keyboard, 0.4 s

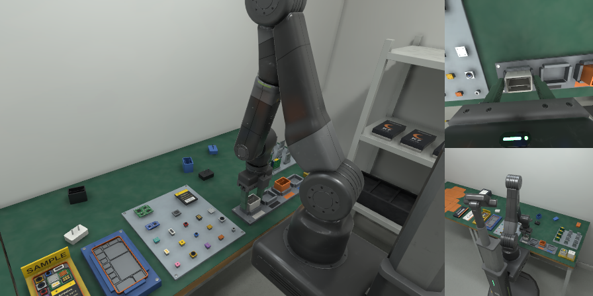R 135 596 732, 0 100 0, 75 0 66, 63. Base. Camera 643, 3 48 87, 100 -6 0

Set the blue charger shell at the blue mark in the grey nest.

> a1 r13 w1
